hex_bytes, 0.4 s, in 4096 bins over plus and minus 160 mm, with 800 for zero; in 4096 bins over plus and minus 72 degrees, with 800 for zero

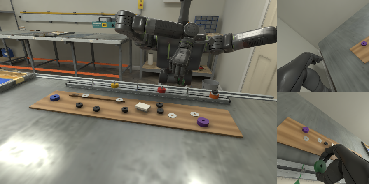R 196 251 678, -1 100 0, -49 -1 -87, 31, tips 15 22 124, 24 68 125, 7 67 125, -10 42 56, -22 41 51. L 564 4 581, 0 100 0, 20 0 98, 96, tips 15 12 123, 21 -106 124, 4 -106 125, -13 -107 122, -28 -104 102. Base. Camera 337, 1 42 91, 100 -2 0

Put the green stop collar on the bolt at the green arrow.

8A57828AF8028057CCD548008008008008008008008008008008008008008008008067FD800800800800000800800800800800800800800800800800800800800800800800800
